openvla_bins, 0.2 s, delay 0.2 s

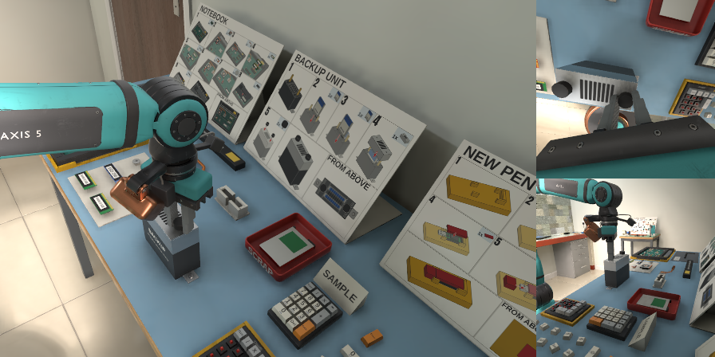R -157 78 713, -8 78 63, 88 35 -32, 23. Camera 651, 8 -77 -63

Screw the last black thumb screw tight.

128 128 128 135 62 75 79
